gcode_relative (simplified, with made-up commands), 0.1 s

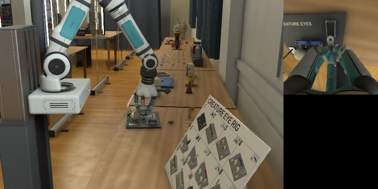R 428 115 71, -10 10 -99, -82 -57 2, 1, tips 0 -8 146, 7 -2 146, 5 7 146, -6 7 146, -8 -2 149. Base. Camera 401 -1312 551, 1 96 -26, 100 -1 0

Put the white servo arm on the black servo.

G91 G1 X1.3 Y-0.4 Z-0.4 A0.5 B0.6 C0.0 S0.0
